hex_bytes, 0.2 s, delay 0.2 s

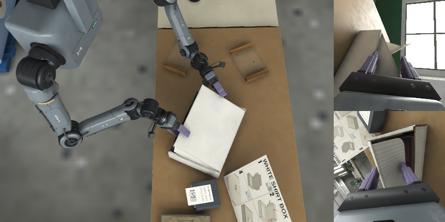R -9 1435 480, 64 71 -30, -64 70 31, 63. L 191 1466 678, 53 15 -84, -11 -96 -24, 62. Base. Camera 1603, -5 92 38, 100 5 0

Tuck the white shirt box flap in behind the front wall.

80488785D80080080057680080080080080080054A800800800
